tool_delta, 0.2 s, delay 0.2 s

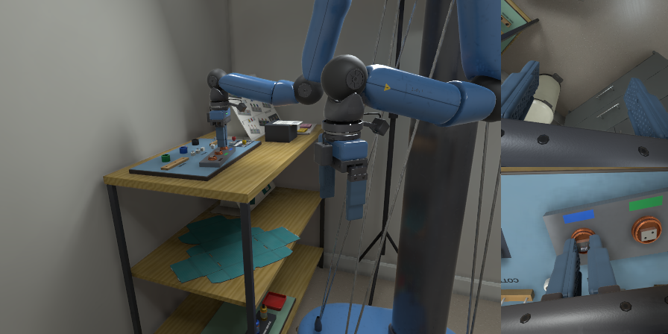R -116 285 1211, 0 100 0, -22 0 -98, 14. L 155 260 587, 0 100 0, 24 0 -97, 94. Base. Camera 1200, -1 30 95, 100 5 0

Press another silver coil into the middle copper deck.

R484500484500500503500 L500500500 B500500500
